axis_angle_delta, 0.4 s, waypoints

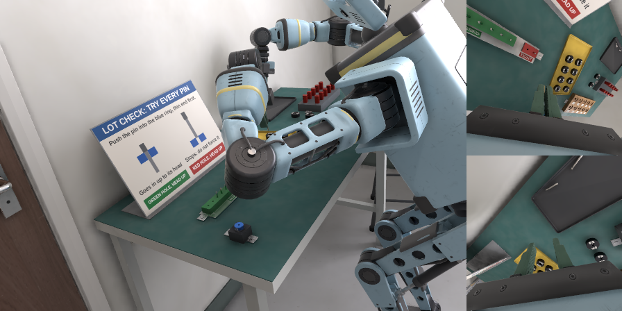R 622 -130 118, 1 28 -96, -40 -88 -26, 34. L 392 226 166, 11 -40 -91, 27 -87 42, 4. Base. Camera -161 1093 575, 56 -71 -44, -82 -55 -16

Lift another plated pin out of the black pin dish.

right position: 8.0 -5.0 -4.5; rotation: -0.55 -0.35 0.76 29.7; gripper: 4.2
left position: -2.7 10.6 -1.2; rotation: 0.93 0.35 0.10 9.2; gripper: 0.0
base: -0.1 0.0 0.0
